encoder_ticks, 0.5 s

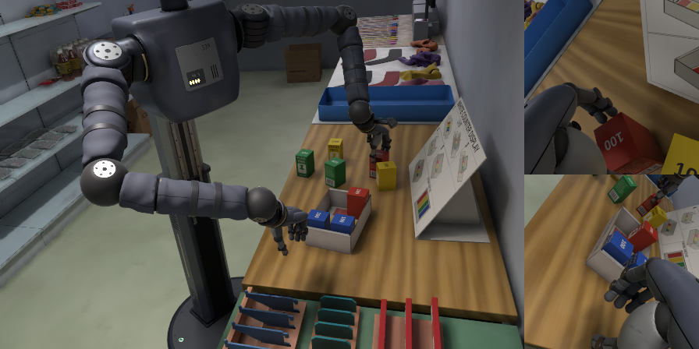R joints 59 33 -89 85 104 -52 -76, 454 -53 131, 5 7 -100, -36 93 5, 39, tips 15 19 124, 21 74 125, 4 74 125, -12 74 122, -21 38 54. L joints 68 76 -123 104 -140 72 -26, 312 530 86, 0 0 -100, 13 -99 0, 68, tips 15 -5 125, 24 -88 125, 6 -88 125, -10 -40 66, -21 -39 60. Torso joints 870. Base. Camera 1106 -624 825, -68 54 -49, 67 74 -12
2717,2428,1039,3017,3231,1458,1182,39,15,19,124,21,74,125,4,74,125,-12,74,122,-21,38,54,2822,2911,649,3231,454,2865,1751,68,15,-5,125,24,-88,125,6,-88,125,-10,-40,66,-21,-39,60,870,0,0,2048

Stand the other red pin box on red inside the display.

2718,2428,1039,3017,3231,1458,1182,39,15,19,124,21,74,125,4,73,125,-12,74,122,-21,38,54,2819,2907,649,3227,453,2862,1753,52,15,-12,125,24,-78,125,6,-78,125,-10,-41,66,-21,-39,60,870,0,0,2048
